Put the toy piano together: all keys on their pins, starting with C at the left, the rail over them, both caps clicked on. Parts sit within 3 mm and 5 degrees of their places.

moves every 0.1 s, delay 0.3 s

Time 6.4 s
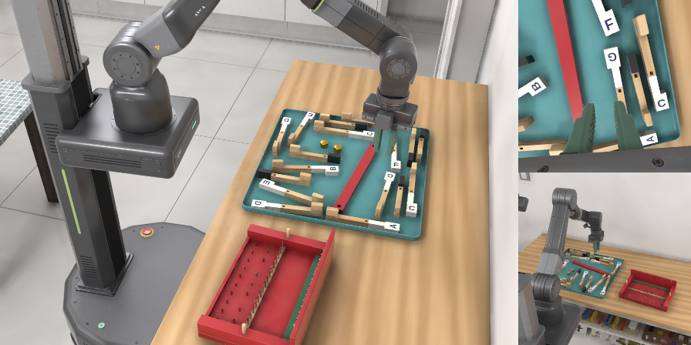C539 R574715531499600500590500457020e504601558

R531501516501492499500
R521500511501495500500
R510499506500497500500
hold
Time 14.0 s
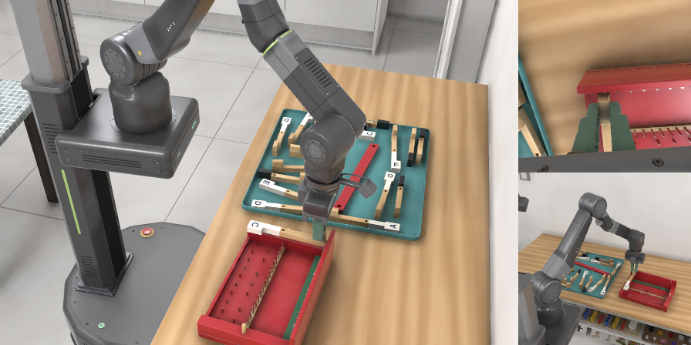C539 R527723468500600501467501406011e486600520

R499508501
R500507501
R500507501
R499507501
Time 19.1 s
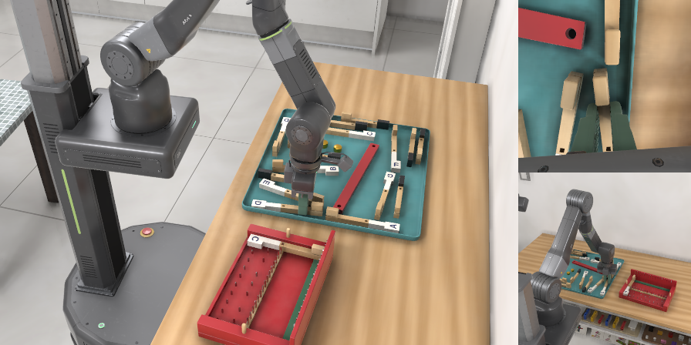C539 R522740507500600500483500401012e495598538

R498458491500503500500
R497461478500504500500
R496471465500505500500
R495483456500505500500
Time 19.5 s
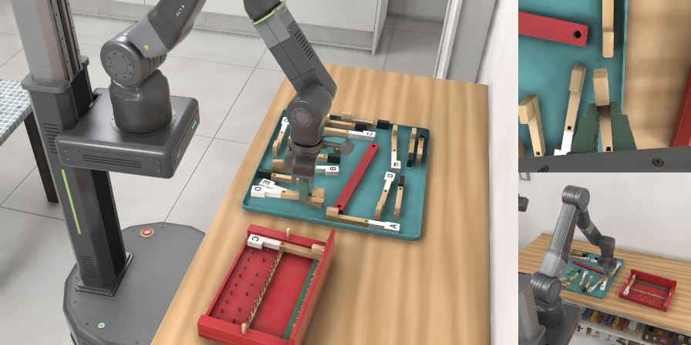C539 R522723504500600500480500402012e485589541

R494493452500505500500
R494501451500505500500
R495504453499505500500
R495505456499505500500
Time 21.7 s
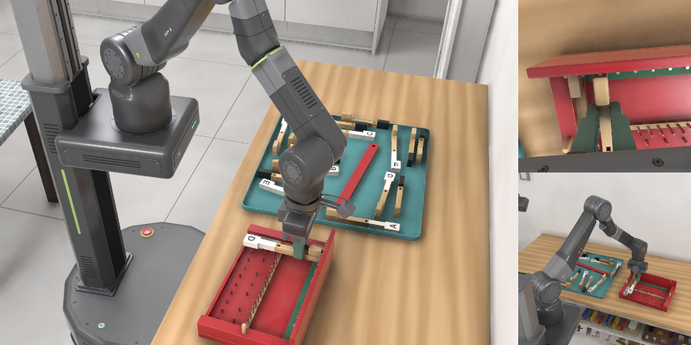C539 R517731463500600500466500406012e485603515

R500506501
R499505502
R499502501
hold
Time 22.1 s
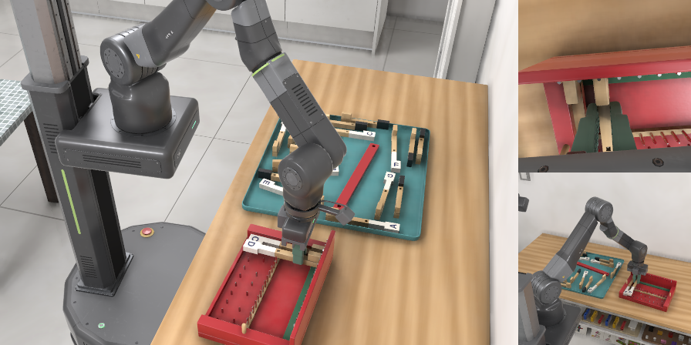C539 R518735463500600500466500406012e486605513

hold
hold
R499499501500500500510
R499499501500500500505
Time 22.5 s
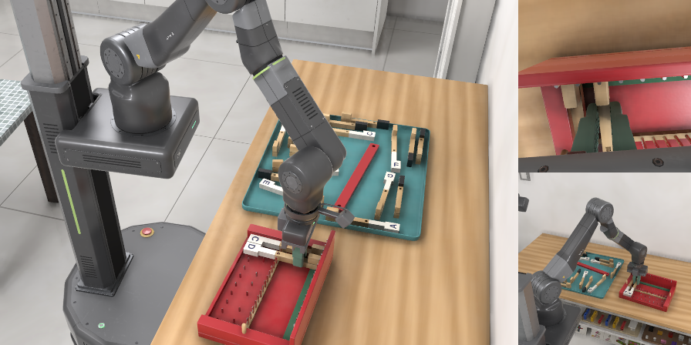C539 R518736463500600500466500406012e486605513

hold
hold
hold
hold
hold
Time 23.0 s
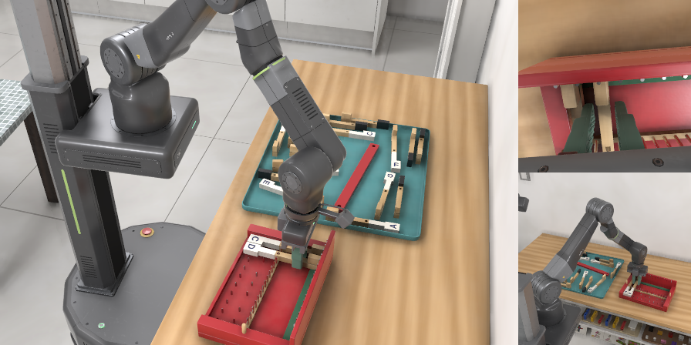C539 R517736463500600500466500406022e486605513

hold
R500494501
R500483501
R499470505500501500500
R498461510
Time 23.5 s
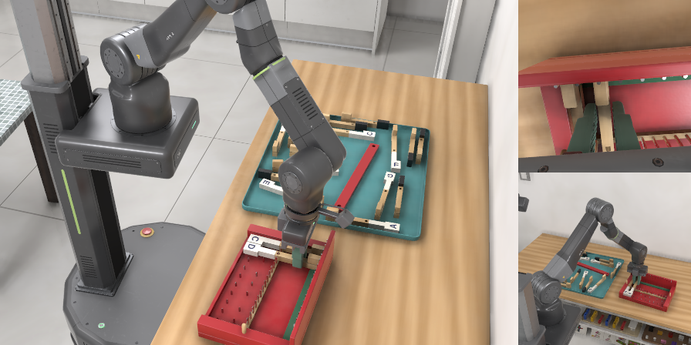C539 R518735463500600500466500406017e486605513

R496463522500502500500
R495473538500503500500
R494484549500503500500
R493492553500503500500
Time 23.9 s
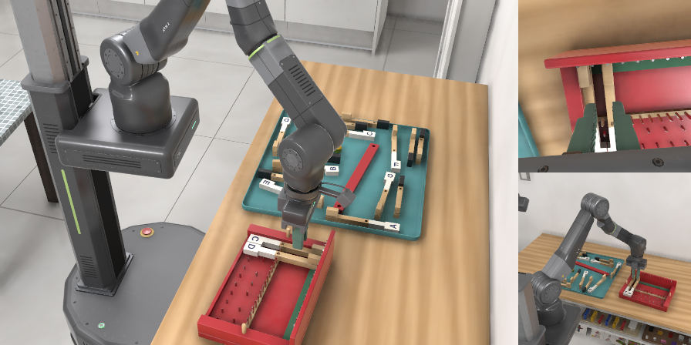C539 R517721468500600500464500407017e480595521

R492500553500503500500
R493507552500504500500
R493514550500504500500
R493521548500503500500
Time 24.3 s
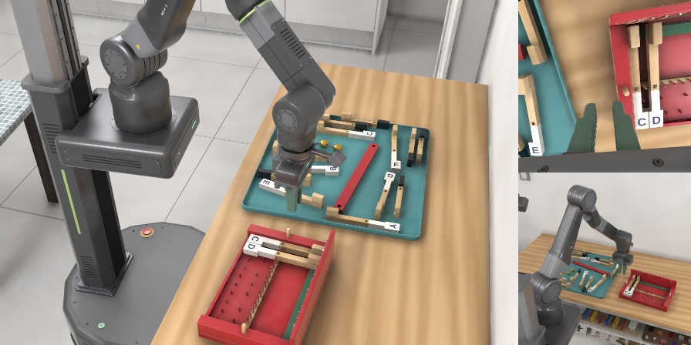C539 R514717491500600500460500408017e477585534

R493524545500503500500
R494522543501503500500
R495516537501502500500
R495508528
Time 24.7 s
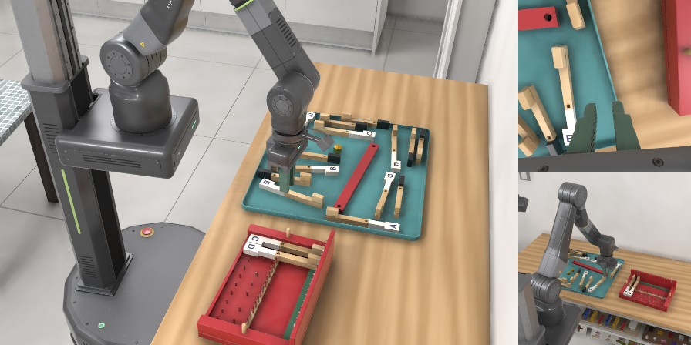C539 R512725512500600499455499411017e481585544

R496503518500501500500
hold
hold
R500499500
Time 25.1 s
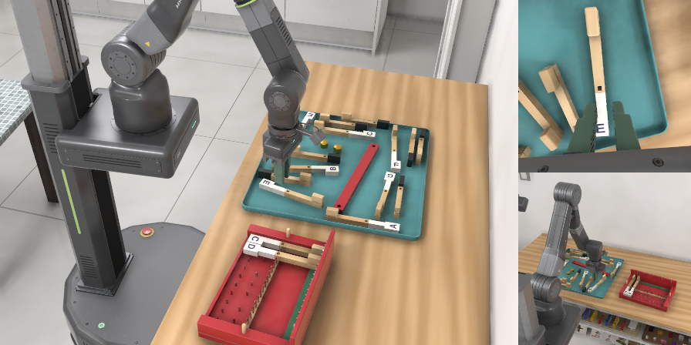C539 R510730524500600499453499412017e485586550

hold
hold
hold
R499512500500500499503
R499524500
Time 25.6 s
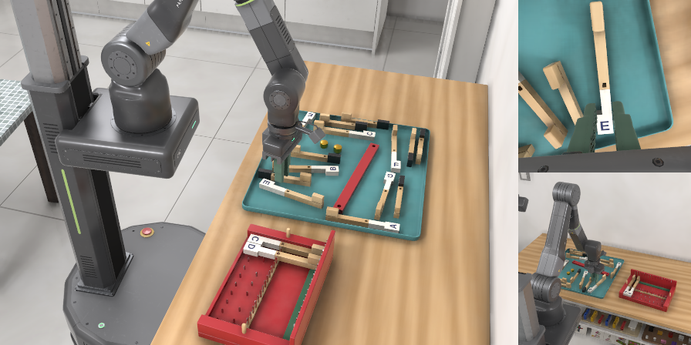C539 R510730525500600500453500412017e485586550

R499525500
R500518500
R499509500
R499502501500500500500
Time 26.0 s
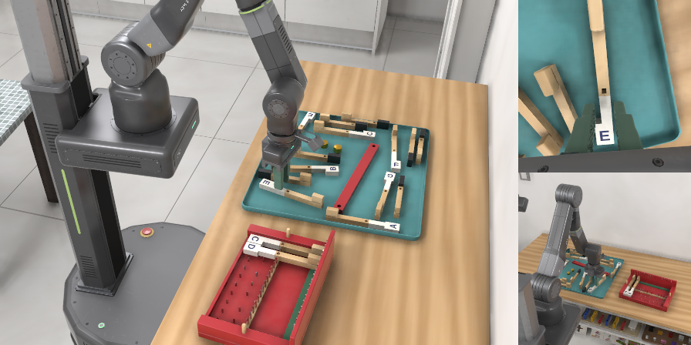C539 R510738525500600500453500412020e492592548

hold
hold
hold
hold
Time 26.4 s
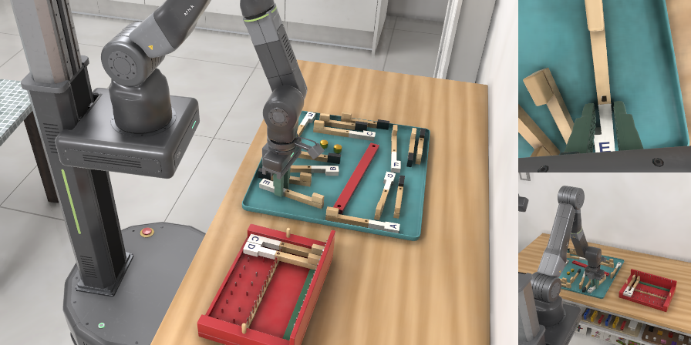C539 R510741525500600500453500412020e494594547

R499499500500500500480
hold
hold
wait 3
R499494500
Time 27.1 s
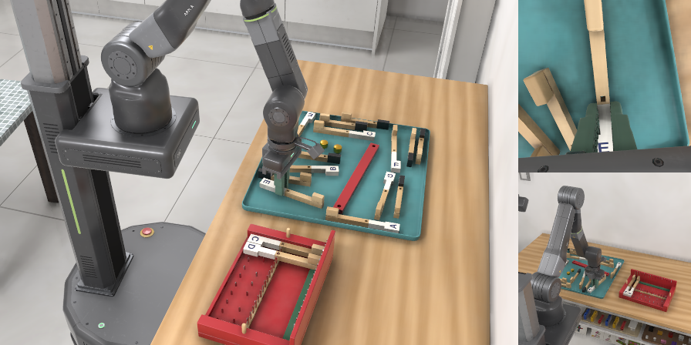C539 R510741525500600500453500412012e494594547

R499482500
R499469499
R498457497500499500500
R497455486500498500500
R495462470500497500500
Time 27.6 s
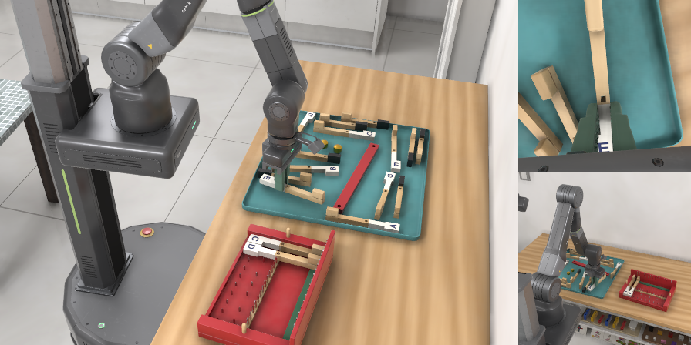C539 R510733524500600500453500412012e488588549

R493474458500497500500
R492486450500497500500
R491495447500497501500
R491501446499497501500
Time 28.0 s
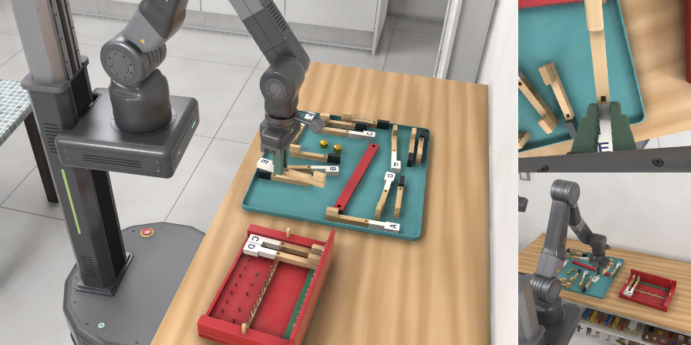C539 R508717512501600500456500410012e473579546

R491504447499497500500
R491505447499497500500
R491504448499497500500
R492503451499497500500
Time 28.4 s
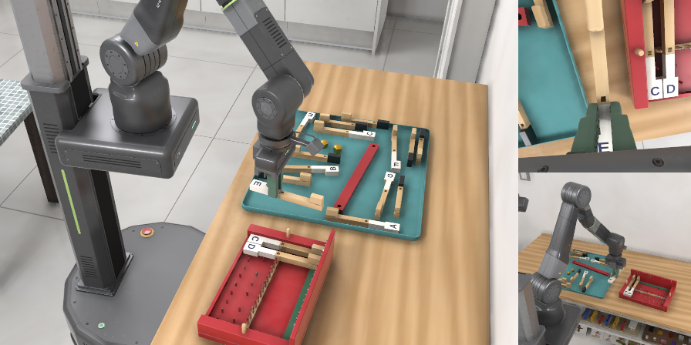C539 R504717489500600501461501408012e472583533

R493502459499497500500
R495500470
R497499483
R498499494
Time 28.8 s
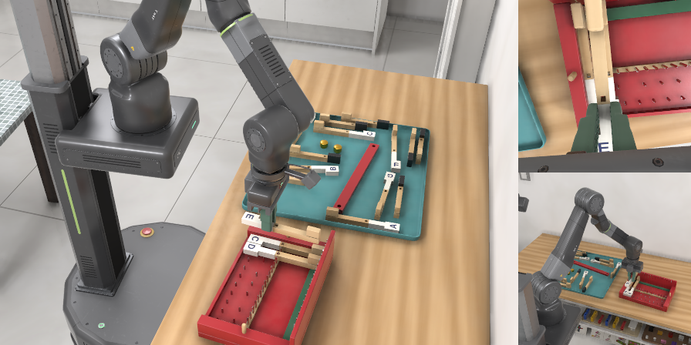C539 R501718467500600500465500406012e472589520

hold
hold
hold
hold
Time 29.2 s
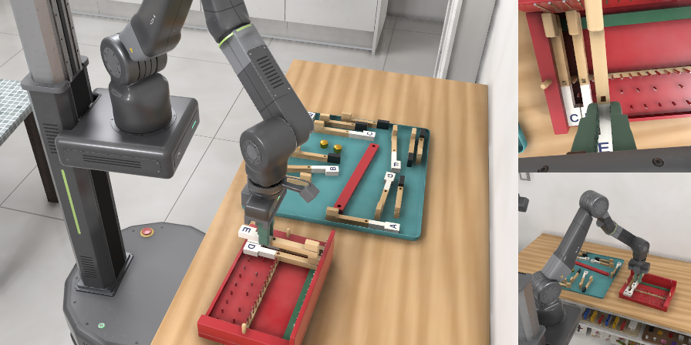C539 R500718462500600500465500406012e471591517

R499510501500498500500
R500520501
R500522501
R499519501
R499514501
R499510501
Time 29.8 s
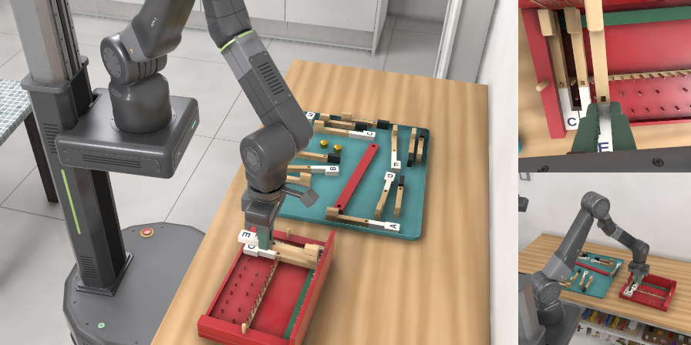C539 R500724462500600500467500406012e474595514

R500508501
R500509501
R500508501
R499507501
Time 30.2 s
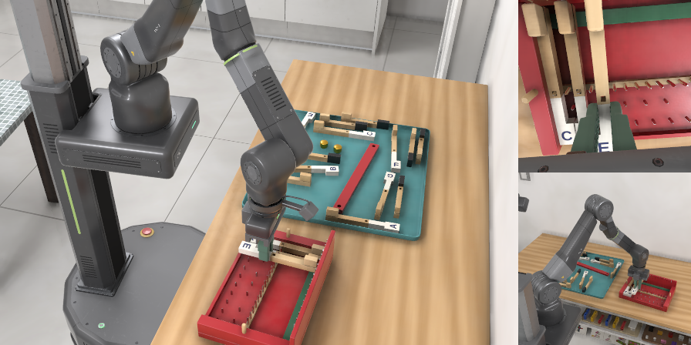C539 R500731462500600500467500406012e476598512

R499506501
R499505501
hold
R500500501
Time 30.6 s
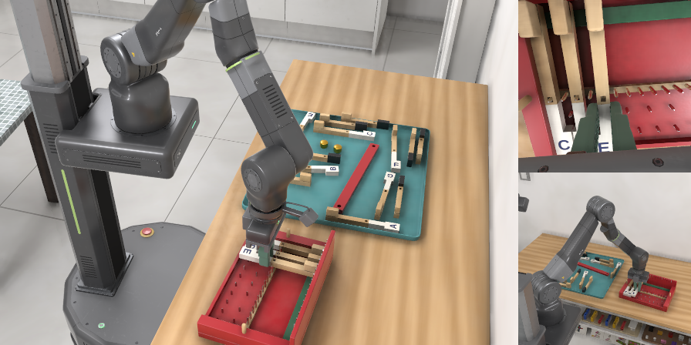C539 R500735462500600500467500406012e478600511

hold
hold
R499499501500500500510
R499499501500500500505
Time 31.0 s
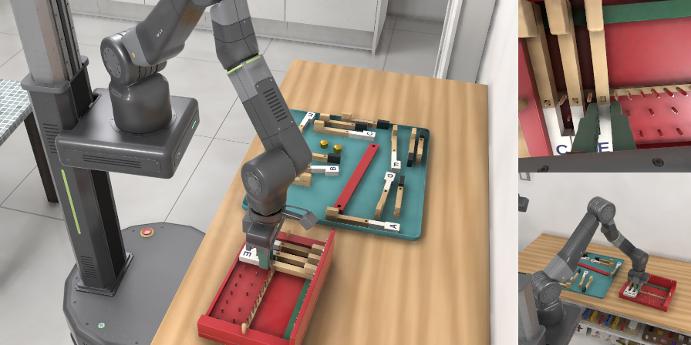C539 R500736462500600500467500406012e478601510

hold
hold
hold
hold
R499497501
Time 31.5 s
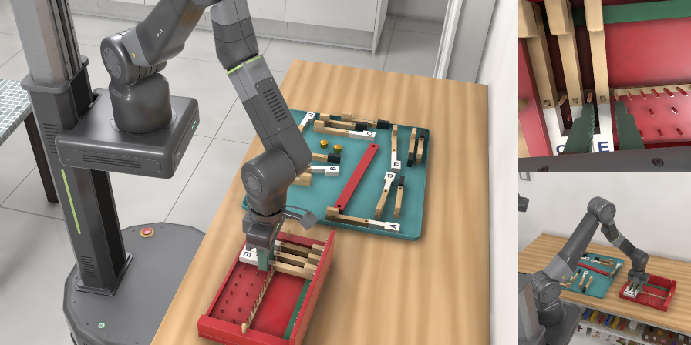C539 R500736462500600500467500406022e478601510

R499488501
R500476502
R503466505500496499500
R507463510500490500500
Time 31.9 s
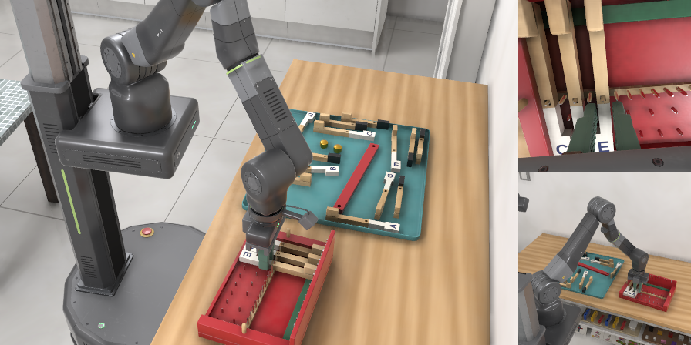C539 R500735462500600500467500406017e477600511

R518469522500485500500
R529478535500481500500
R534488541500480500500
R535495543500479500500
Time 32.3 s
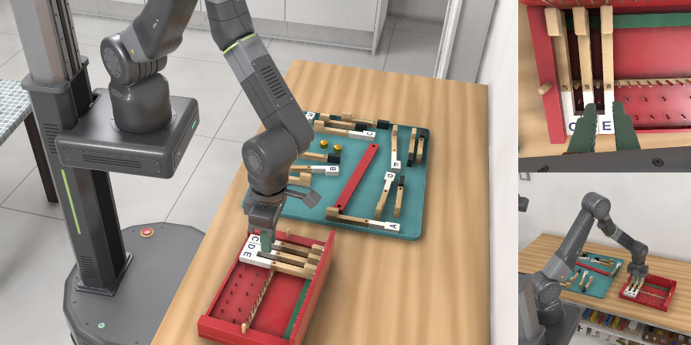C539 R503721465500600500477500403017e474591520

R535499543500479500500
R535499543500480500500
R535499543500480500500
R535499543501479499500
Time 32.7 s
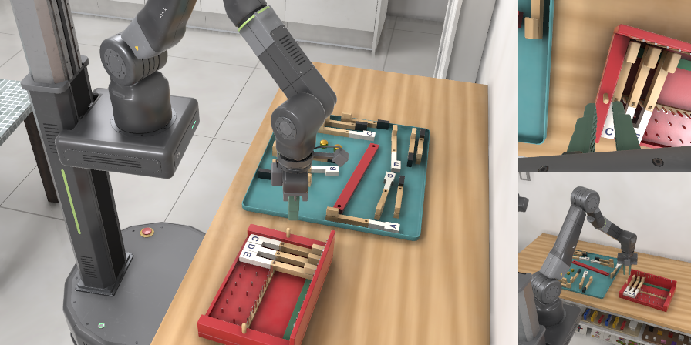C539 R518716483500600499508499400017e480588532

R535499542501479499500
R535500542500479500500
R535503542500480500500
R535505542500480500500
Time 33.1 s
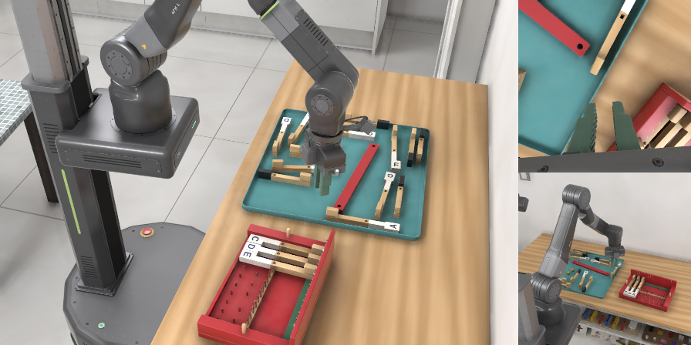C539 R534716502500600500539500408017e487589543

R534509542501479500500
R534513541501479499500
R533515540500480499500
R533515540500480499500
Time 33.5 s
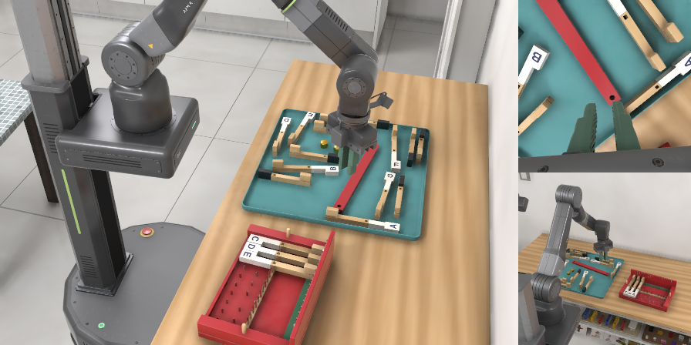C539 R550718520499600499566500425017e495594553

R534515540501479500500
R534514540501479500500
R532512539500481499500
R529508536500483499500
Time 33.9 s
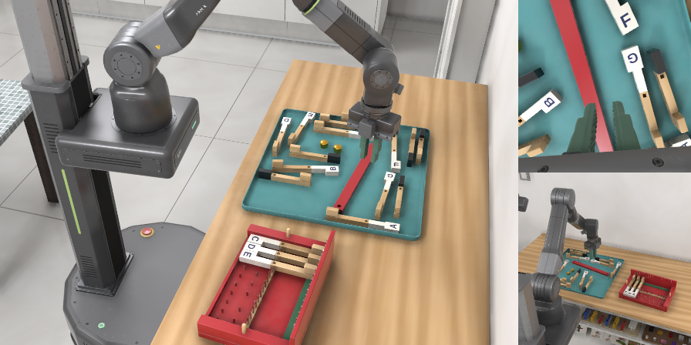C539 R566725538500600500586500449017e505602562

R523504528500486499500
R516502520500490500500
R508500510501495500500
hold
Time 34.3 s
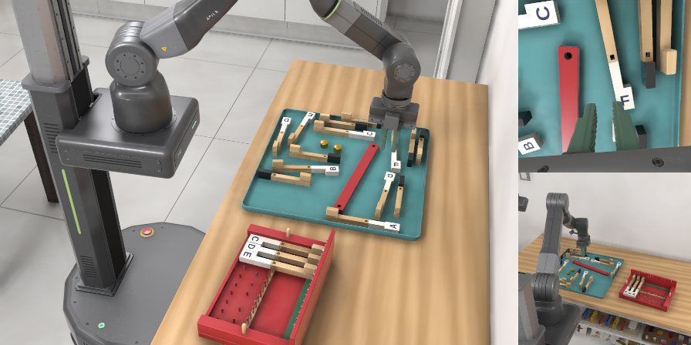C539 R580730555500600500597500475017e512611571

hold
hold
hold
hold
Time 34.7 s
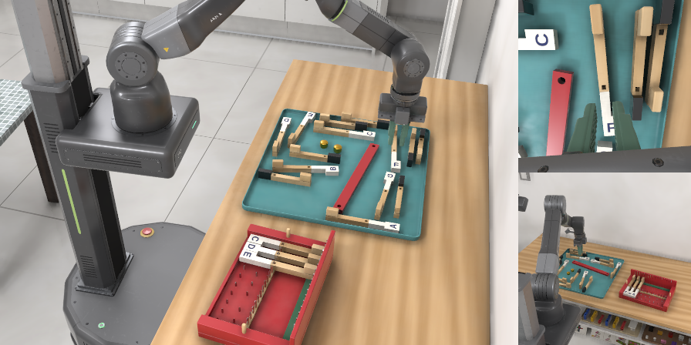C539 R583731558500600500598500482017e513612572

hold
R499499499
R499499498
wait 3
R499510500500500500503
